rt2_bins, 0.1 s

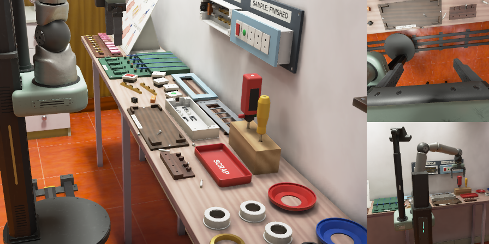R 176 -403 315, 0 0 -100, 0 -100 0, 110. Base. Camera -43 -1648 619, 29 87 -40, 95 -31 3

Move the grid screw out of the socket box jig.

0 128 128 119 128 128 128 0 128 128 128
